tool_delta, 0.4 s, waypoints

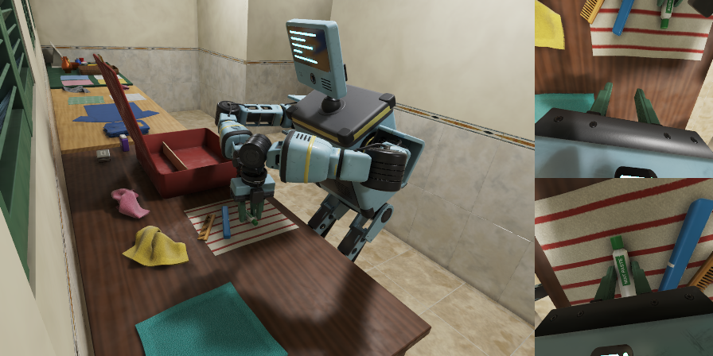R -29 634 955, 9 99 -12, -84 1 -54, 28. L -18 504 753, -4 100 9, 93 0 37, 40. Base. Camera 654, 3 45 89, 100 -6 0

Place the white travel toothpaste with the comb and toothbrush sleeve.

R500495500500500500498 L500500500500500500500 B500500500
